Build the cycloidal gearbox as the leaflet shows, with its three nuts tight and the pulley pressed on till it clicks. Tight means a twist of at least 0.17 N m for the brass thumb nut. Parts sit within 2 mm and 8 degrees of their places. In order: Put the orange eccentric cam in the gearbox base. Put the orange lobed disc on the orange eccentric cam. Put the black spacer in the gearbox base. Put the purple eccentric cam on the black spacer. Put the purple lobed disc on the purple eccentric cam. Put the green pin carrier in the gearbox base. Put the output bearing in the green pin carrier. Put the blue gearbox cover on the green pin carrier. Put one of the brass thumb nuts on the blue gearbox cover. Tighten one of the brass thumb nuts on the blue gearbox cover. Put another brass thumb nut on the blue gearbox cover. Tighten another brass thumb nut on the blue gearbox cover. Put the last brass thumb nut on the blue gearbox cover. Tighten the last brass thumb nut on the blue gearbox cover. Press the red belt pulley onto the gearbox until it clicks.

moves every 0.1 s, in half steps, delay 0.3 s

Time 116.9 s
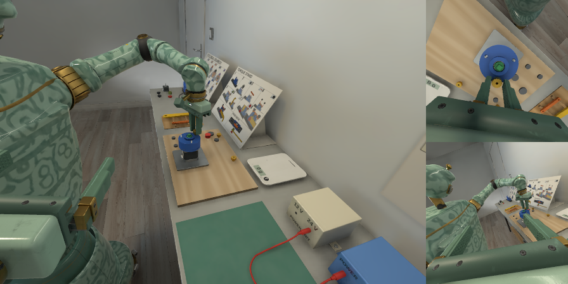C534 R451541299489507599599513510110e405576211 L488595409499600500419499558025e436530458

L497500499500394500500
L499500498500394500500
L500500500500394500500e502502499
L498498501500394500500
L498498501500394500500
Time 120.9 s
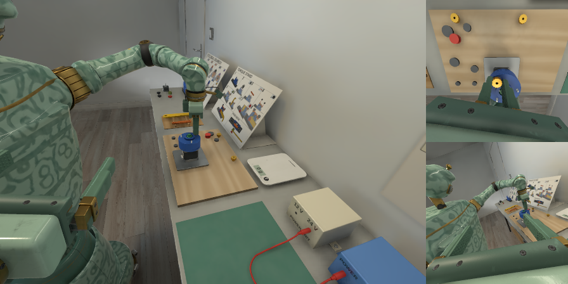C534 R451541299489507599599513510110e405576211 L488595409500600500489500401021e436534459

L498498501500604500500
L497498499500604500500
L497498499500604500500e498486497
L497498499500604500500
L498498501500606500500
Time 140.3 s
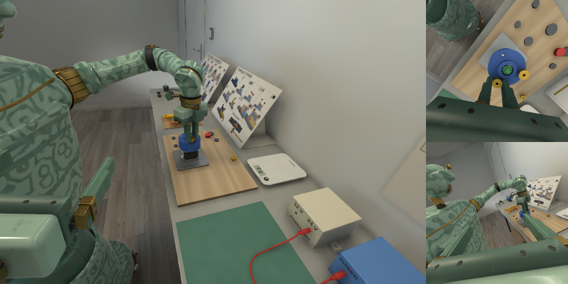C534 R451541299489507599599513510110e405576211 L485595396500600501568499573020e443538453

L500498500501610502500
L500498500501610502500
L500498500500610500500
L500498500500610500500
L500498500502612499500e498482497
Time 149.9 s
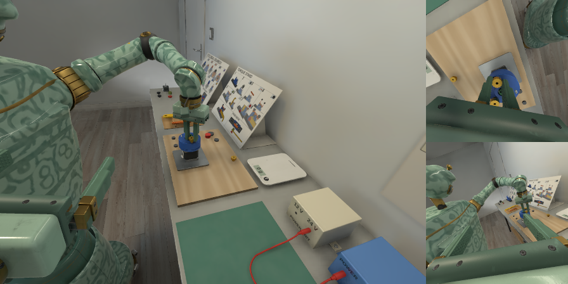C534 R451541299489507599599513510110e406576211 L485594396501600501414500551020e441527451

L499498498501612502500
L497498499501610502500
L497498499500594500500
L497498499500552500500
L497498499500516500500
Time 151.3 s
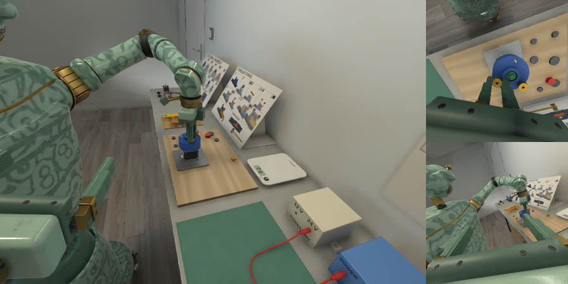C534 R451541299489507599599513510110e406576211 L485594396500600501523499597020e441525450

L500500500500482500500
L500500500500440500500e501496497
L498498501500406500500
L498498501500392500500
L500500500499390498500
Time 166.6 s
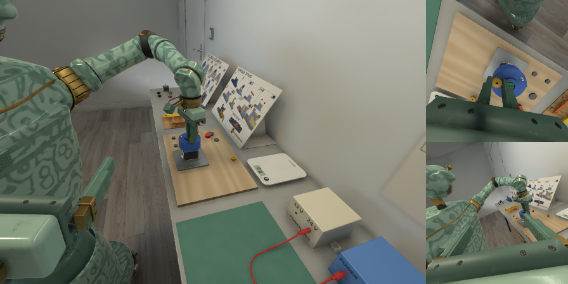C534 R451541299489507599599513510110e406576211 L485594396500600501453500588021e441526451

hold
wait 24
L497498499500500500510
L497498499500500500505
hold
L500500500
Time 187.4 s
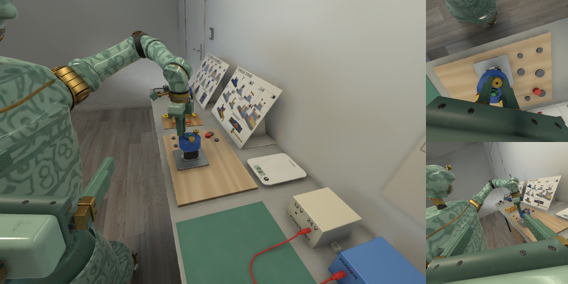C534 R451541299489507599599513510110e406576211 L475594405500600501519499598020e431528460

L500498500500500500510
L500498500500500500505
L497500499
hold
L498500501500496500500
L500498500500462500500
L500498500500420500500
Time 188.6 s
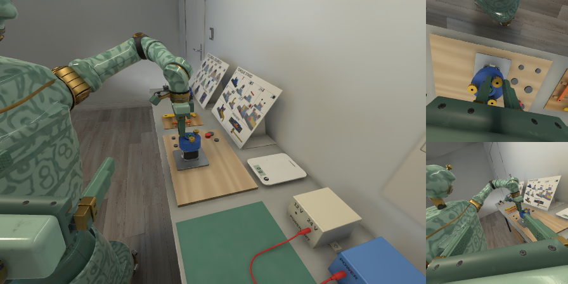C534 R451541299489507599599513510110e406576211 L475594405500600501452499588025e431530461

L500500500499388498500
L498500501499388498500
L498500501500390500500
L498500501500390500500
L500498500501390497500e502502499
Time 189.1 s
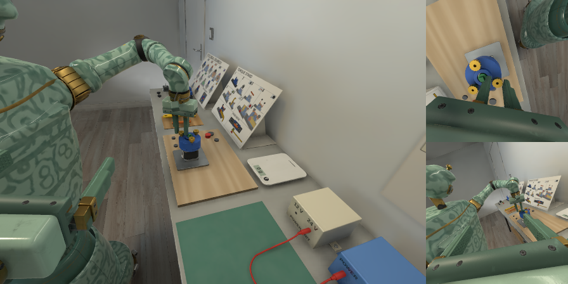C534 R451541299489507599599513510110e406576211 L475594405500600501400500504025e431532462

L500498500501390497500
L499498498499390498500
L497500499499390498500
L498500501500390500500
L500500500500390500500
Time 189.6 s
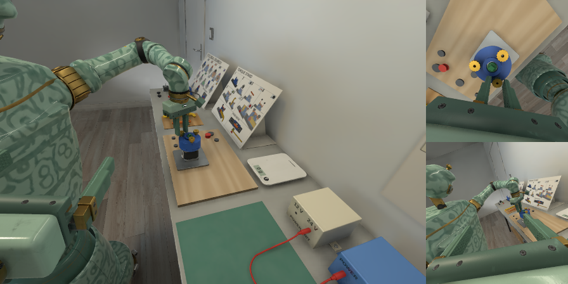C534 R451541299489507599599512510110e405576211 L475594405500600501445501417025e432534462

L500500500499390498500e500502500
L500498500499388498500
L498498501499388498500
L498500501500390500500
L500500500500390500500
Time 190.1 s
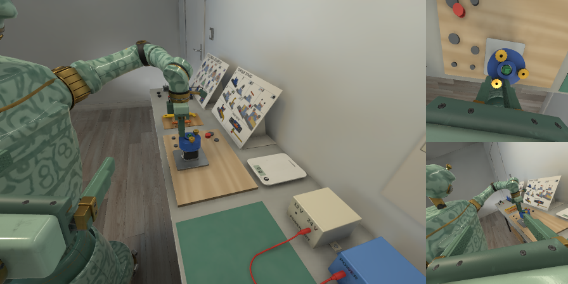C534 R451541299489507599599512510110e405575211 L475594405500600501543501410025e432536462

L499500498500388500500
L498498501499390498500
L498498501499390498500e500502500
L498500501500390500500
L499498498500390500500
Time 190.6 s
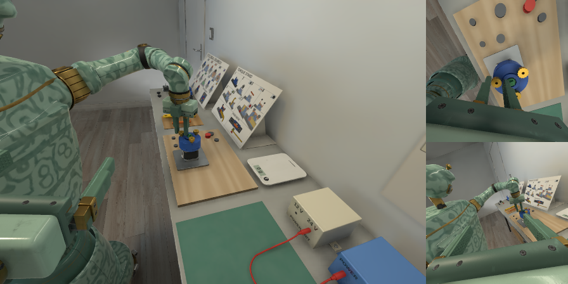C534 R451541299489507599599513510110e405575211 L475594405500600501600500490025e432539463

L499500498499392498500
L500500500499426498500
L498498501500470500500
L498498501
hold
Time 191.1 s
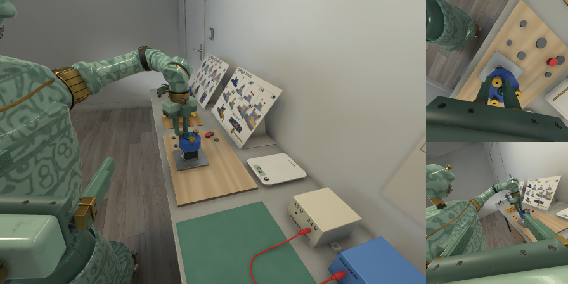C534 R451541299489507599599513510110e405575211 L475594405500600501568499573025e433541463

L500500500500502500484
hold
L500500500500500500500
hold
L500500500500502500500
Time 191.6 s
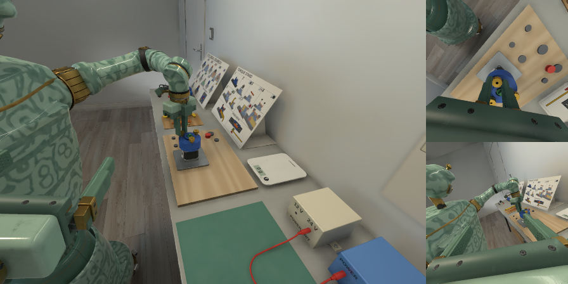C534 R451541299489507599599513510110e405575211 L475594405500600501566499575020e433541463

L500500500500538500500
L500500500500582500500
L500500500500604500500
L500500500501608502500e499484498
L500500500501610502500
L500500500500610500500
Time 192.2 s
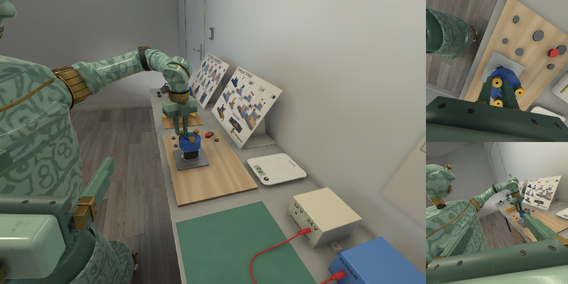C534 R451541299489507599599513510110e405575211 L475594405500600501594500535020e433540463

L500500500500610500500
L500500500500612500500
L500500500500610500500
Re502500499 L500500500501612502500e498484497
L500500500503612501500
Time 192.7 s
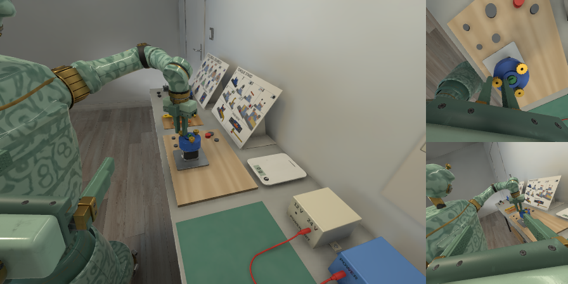C534 R451541299489507599599513510110e405575211 L475594405500600501579500438020e432538463

L500500500502610499500
L500500500500610500500
L500498500500612500500
L500498500501612502500
L500498500501610502500e500486496
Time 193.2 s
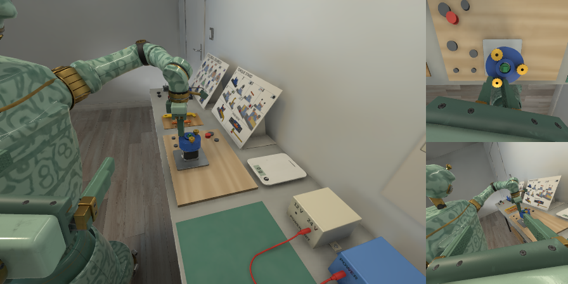C534 R451541299489507599599513510110e405575211 L475594405500600501487501401020e432535462

L500498500500610500500
L499498498500610500500
L499498498500612500500
L499498498501612502500
L499498498501610502500e500486496
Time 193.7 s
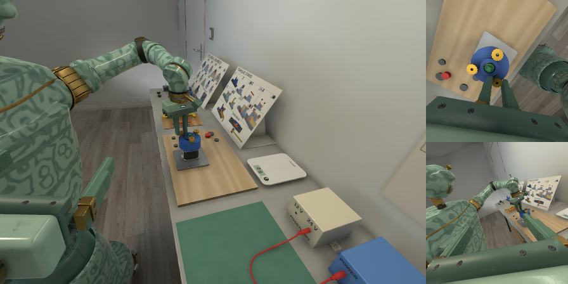C534 R451541299489507599599513510110e405575211 L475594405500600501409501459020e431532462

L499498498499612503500
L499498498499612503500
L499498498501610502500
L499498498501612502500
L499498498501612502500
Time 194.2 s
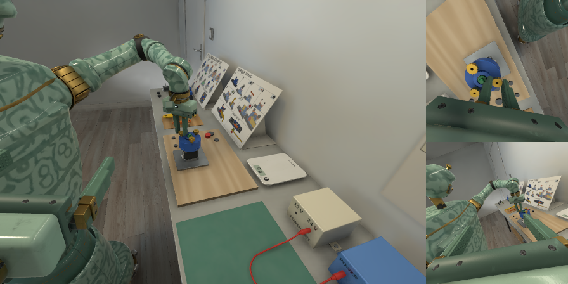C534 R451541299489507599599513510110e405575211 L475594405500600501418500558020e431530461

L499498498501610502500e500488496
L499498498501608502500
L499498498501576502500
L499498498500532500500
hold
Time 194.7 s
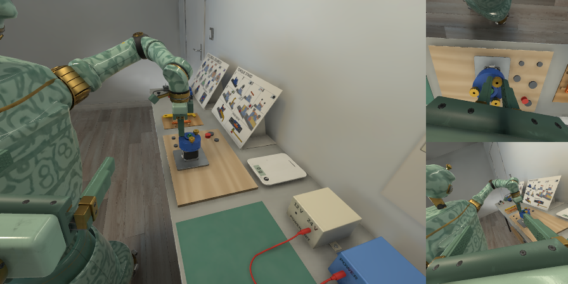C534 R451541299489507599599513510110e405575211 L475594405500600501506499600020e431528461

hold
hold
L499498498500498500510
L499498498500498500505
hold
L498500501
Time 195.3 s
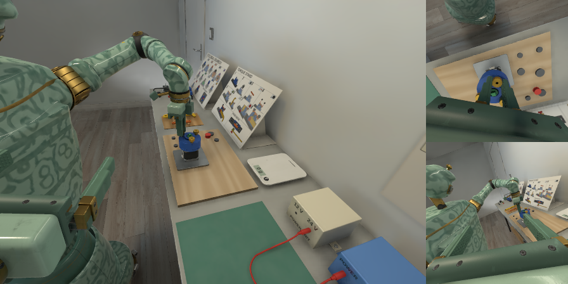C534 R451541299489507599599513510110e405575211 L475594405500600501520499598023e431528460

L498500501500484500500
L498500501499442498500
L500498500499404498500
L498498501500390500500e502502499
L498500501500388500500
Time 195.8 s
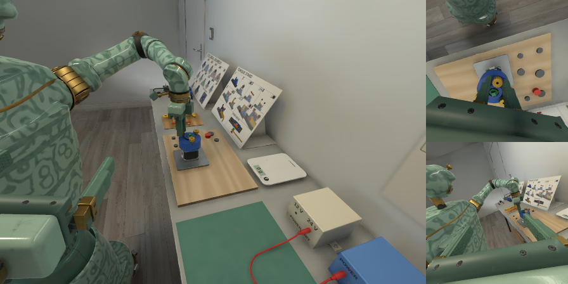C534 R451541299489507599599513510110e405575211 L475594405500600501510499599025e431528461

L500500500499390498500
L500500500499388498500
L498498501499390498500
L498498501500390500500e499504503
L500498500499390498500
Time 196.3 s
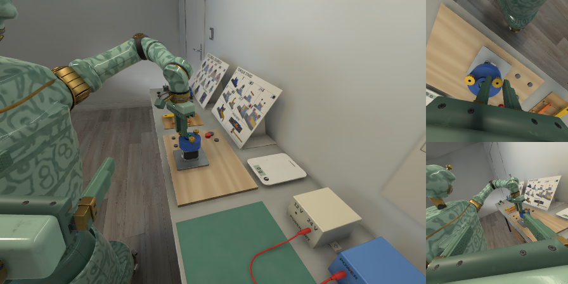C534 R451541299489507599599513510110e405575211 L475594405500600501421499562025e431530461

L499500498499390498500
L497500499500390500500
L500500500500388500500
L500500500499388498500e500502500
L498498501499390498500
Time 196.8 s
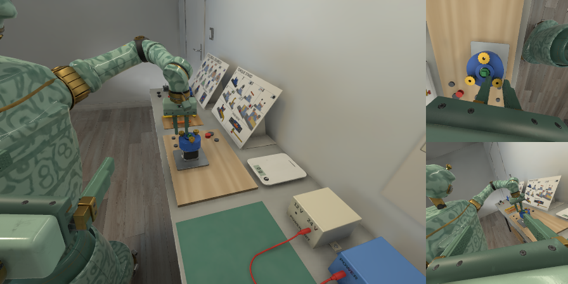C534 R451541299489507599599513510110e405575211 L475594405500600501406500465025e432533462

L498498501500388500500
L498500501500388500500
L500500500502390499500
L500498500501390497500
L499498498499388498500
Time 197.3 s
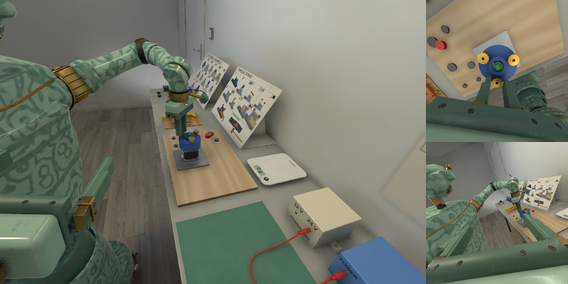C534 R451541299489507599599513510110e405575211 L475594405500600501483500401025e432535462

L498500501499390498500e502508503
L498500501500388500500
L497500499500388500500
L500498500499390498500
L500500500499390498500e499506503
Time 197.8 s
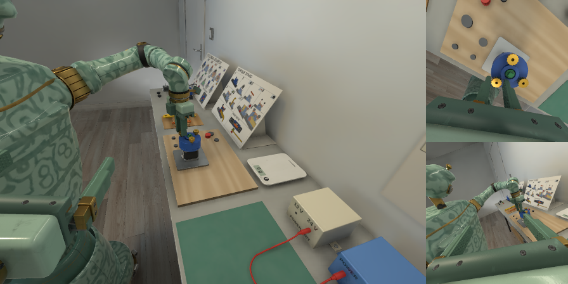C534 R451541299489507599599513510110e405575211 L475594405500600501575500434025e432537463

L500500500499390498500
L499498498500388500500
L498498501498388501500
L498500501499408498500
L498500501500448500500
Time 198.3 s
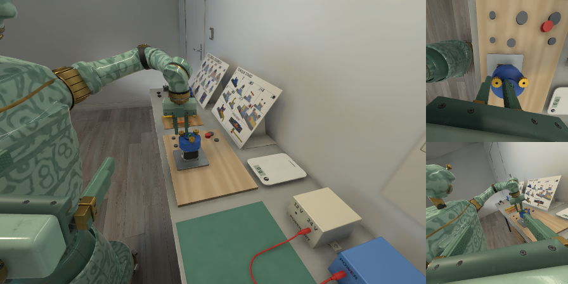C534 R451541299489507599599513510110e405575211 L475594405500600501595499531025e433540463

L499500498500484500500
hold
L500498500
L498498501500502500484
hold
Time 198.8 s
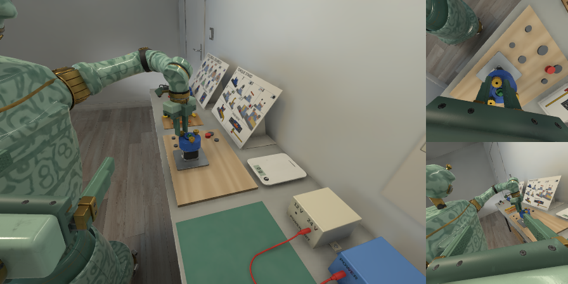C534 R451541299489507599599513510110e405575211 L475594405500600501565499576025e433542463

L498500501500500500500
hold
L498500501500516500500e501492497
L498500501500560500500
L498500501500596500500
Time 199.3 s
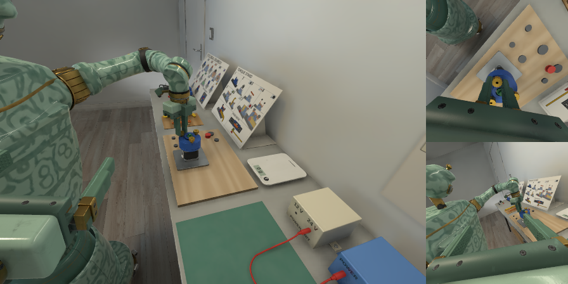C534 R451541299489507599599513510110e405575211 L475594405500600501566499575020e433542463

L498500501501608502500
L500500500501608502500
L500500500501610502500e501484497
L500498500500610500500
L500498500500610500500
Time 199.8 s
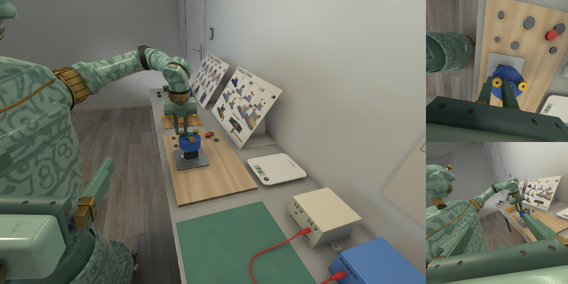C534 R451541299489507599599513510110e405575211 L475594405500600501600500505020e433540463

L500498500500612500500
L500498500500612500500
L500498500502612499500
L500498500502610499500e498486497
L500498500501610502500
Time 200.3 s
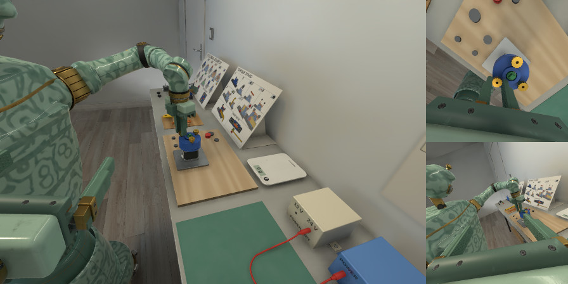C534 R451541299489507599599513510110e405575211 L475594405500600500556501417020e432537463

L500498500501610502500
L502498499500612500500
L502498499500612500500
L502498499500610500500e498484497
L501498497500610500500
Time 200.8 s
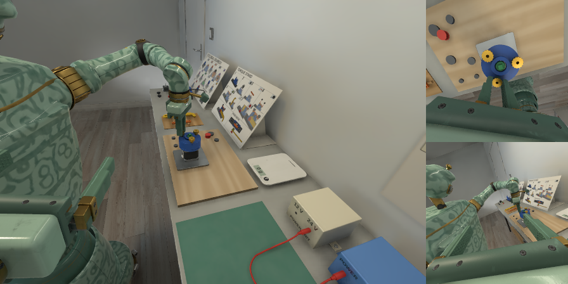C534 R451541299489507599599513510110e405575211 L475594405500600501458501409020e432534462

L501498497500610500500
L499498498500610500500
L499498498500612500500
L499498498501612502500
L499498498501610502500
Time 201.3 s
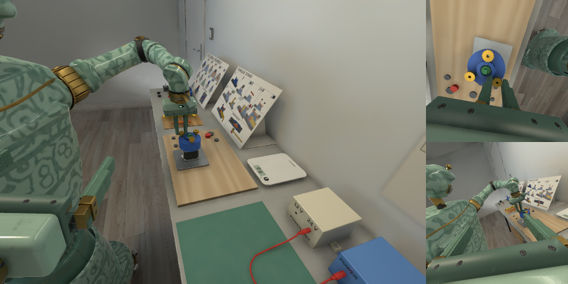C534 R451541299489507599599513510110e405575211 L475594405500600501401500489020e431532462

L499498498499612503500e500488496
L499498498499612503500
L499498498501610502500
L499498498501612502500
L499498498501610502500
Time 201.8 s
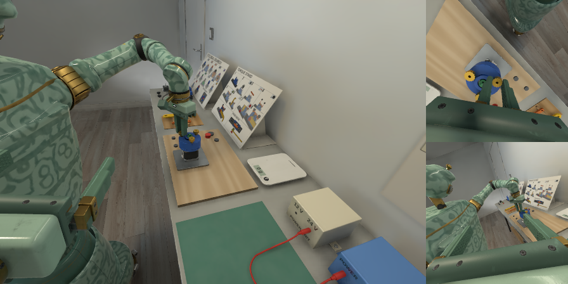C534 R451541299489507599599513510110e405575211 L475594405500600501439499580020e431529461

L497498499500594500500e500488493
L497498499500552500500
hold
hold
hold
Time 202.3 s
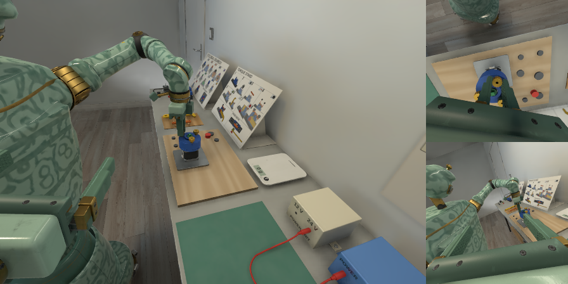C534 R451541299489507599599513510110e405575211 L475594405500600501519499598020e431527460

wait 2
L497498499500500500510
L497498499500500500505
L500498500500498500500
L500500500500464500500
L500500500500420500500
L498500501500398500500
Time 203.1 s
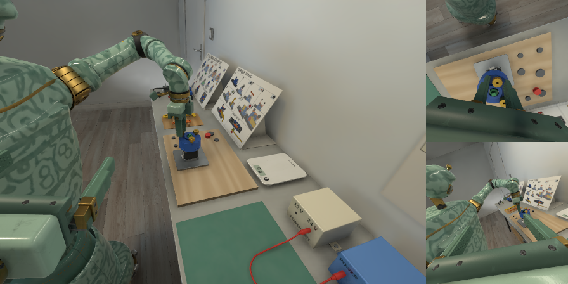C534 R451541299489507599599513510110e405575211 L475594405500600501519499598025e431527460

L498498501499394498500
L498498501499392498500
L500500500500390500500e503502498
L500500500500390500500
L499498498501390497500
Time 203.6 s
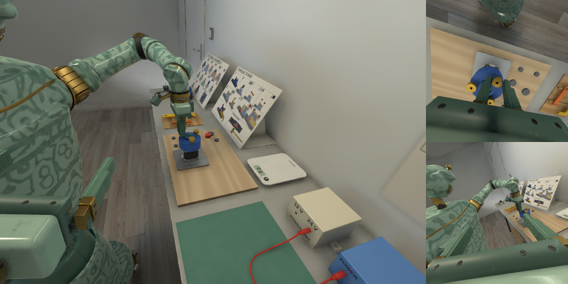C534 R451541299489507599599513510110e405575211 L475594405500600501445500584025e431530461

L497498499499392498500
L498500501499392498500
L500500500499392498500
L500498500500390500500
L500498500500390500500e502502499
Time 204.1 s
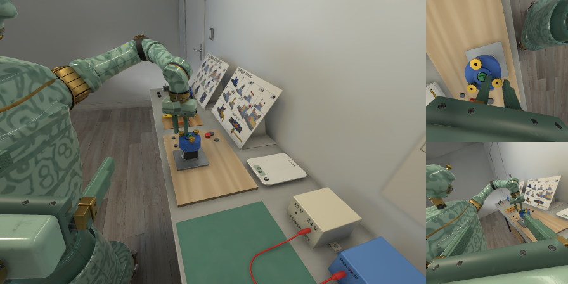C534 R451541299489507599599513510110e405575211 L475594405500600501400500498025e431532462

L498500501499392498500
L497500499501392497500
L498498501500390500500
L500498500500392500500
L500500500499392498500e502504499
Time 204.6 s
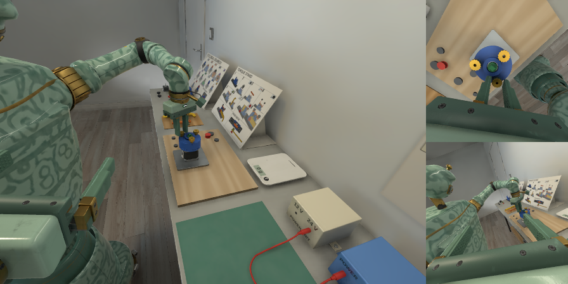C534 R451541299489507599599513510110e406576211 L475594405500600501449501414025e432534462

L499500498499390498500
L497500499499392498500
L498500501500392500500
L501500502500392500500
L500498500500392500500
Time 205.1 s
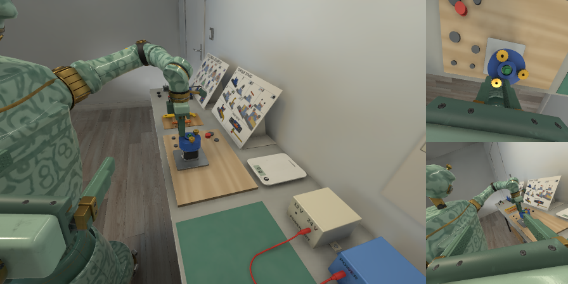C534 R451541299489507599599512510110e405575211 L475594405500600501546501411025e432536463

L497498499499392498500e502502499
L498498501499392498500
L500498500500396500500
L500500500500428500500
L499500498500470500500
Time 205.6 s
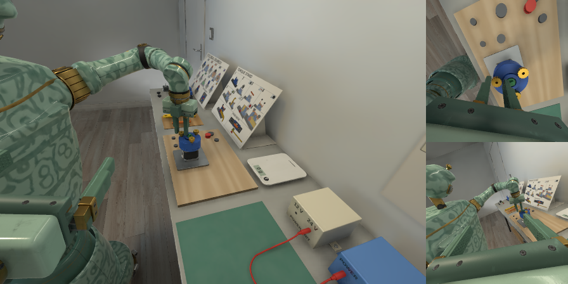C534 R451541299489507599599513510110e405575211 L475594405500600501600500491025e432538463

L497500499500494500500
hold
L498498501500500500484
hold
hold
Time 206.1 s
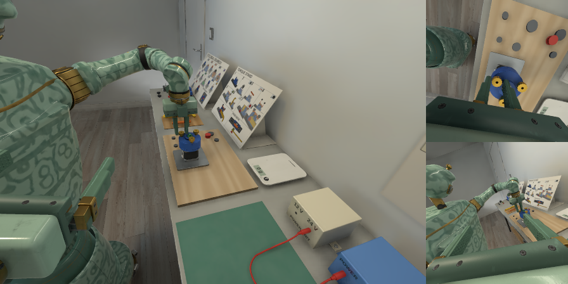C534 R451541299489507599599513510110e405575211 L475594405500600501594500533025e433539463

hold
L500500500500504500500
L500500500500538500500
L500500500500578500500
L500500500500602500500
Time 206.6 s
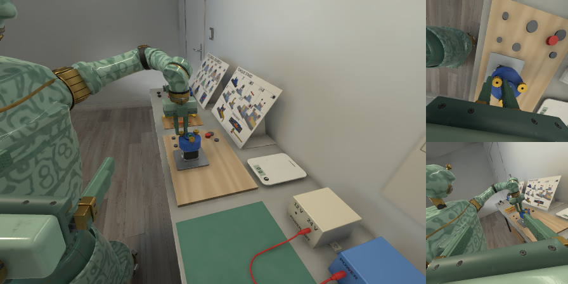C534 R451541299489507599599513510110e405575211 L475594405500600501595500533020e433539463

L500500500501608502500
L500500500501608502500e501486497
L500500500500608500500
L500500500500608500500
L500498500500610500500
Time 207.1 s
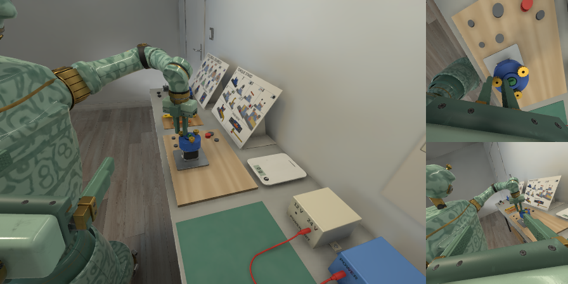C534 R451541299489507599599513510110e405575211 L475594405499600501585501448020e432537463

L500498500500608500500
L500498500500608500500e496486498
L500498500500610500500
L500498500500608500500
L500498500500608500500
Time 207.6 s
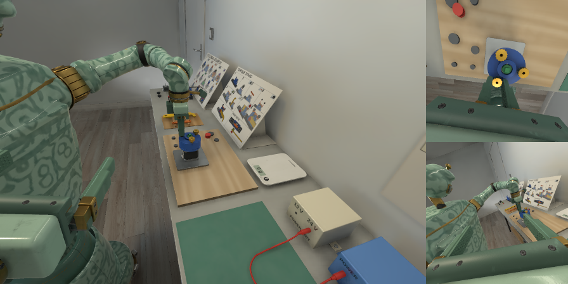C534 R451541299489507599599513510110e405575211 L475594405500600501502501400020e432535462

L500498500500608500500
L500498500500608500500
L499498498500608500500e498486497
L499498498501608502500
L499498498503610501500
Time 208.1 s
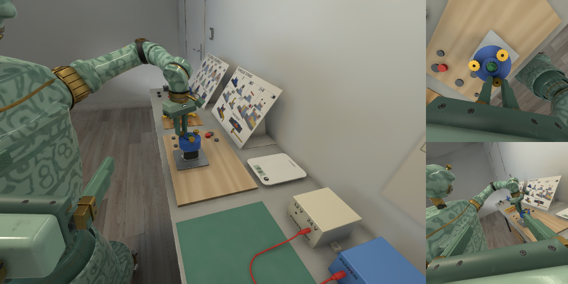C534 R451541299489507599599513510110e405575211 L475594405500600500417500445020e431533462

L499498498500608500500
L499498498498608501500
L500498500501610502500
L500498500501608502500e500486496
L500500500500574500500
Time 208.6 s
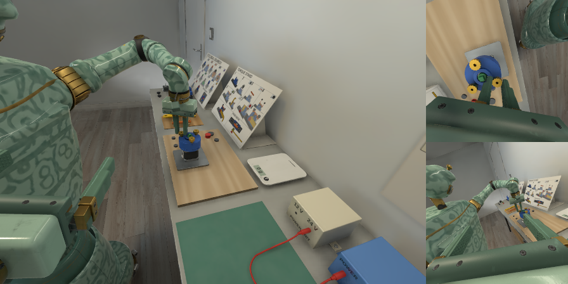C534 R451541299489507599599513510110e405576211 L475594405500600501408500540021e431531461

hold
L500500500500508500500
hold
hold
hold
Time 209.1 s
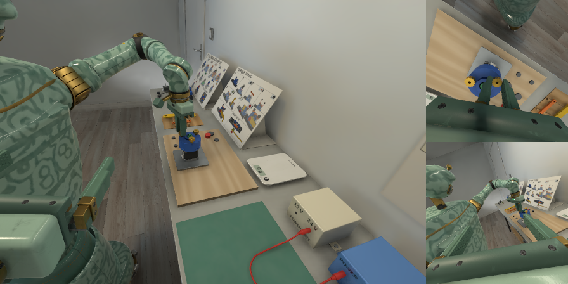C534 R451541299489507599599513510110e405576211 L475594405500600501442499581021e431529461

hold
hold
L500500500500524500500
L500500500500544500500
L499500498500534500500
L499500498500514500500
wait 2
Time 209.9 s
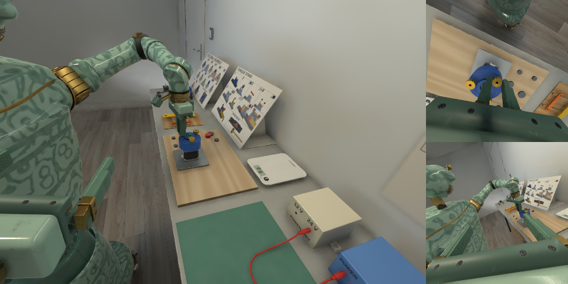C534 R451541299489507599599513510110e405576211 L475594405500600501458499591021e431529461

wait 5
L500500500500500500521
hold
hold
hold
hold
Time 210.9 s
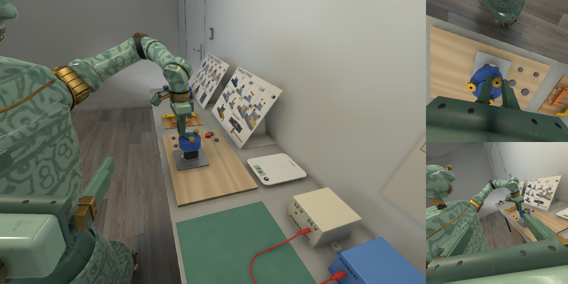C534 R451541299489507599599513510110e405576211 L475594405500600501461499592042e431529461

L503484508500492500500
L510462520500482500500
L525462544499468498500
L540482569499456498500
L549506583500452500500
L551522586500452500500
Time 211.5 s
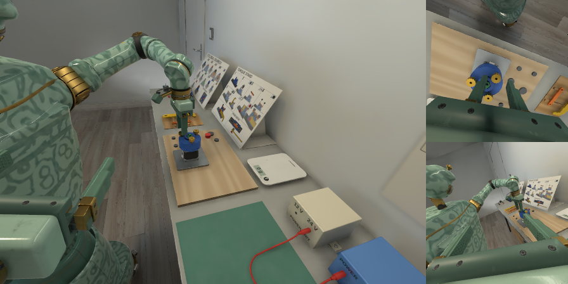C534 R451541299489507599599513510110e405576211 L477589408500600501453499588042e429528462

L550532584502454499500
L549538583502454499500
L547546579500454500500
L546554578502456499500
L537554564502460499500
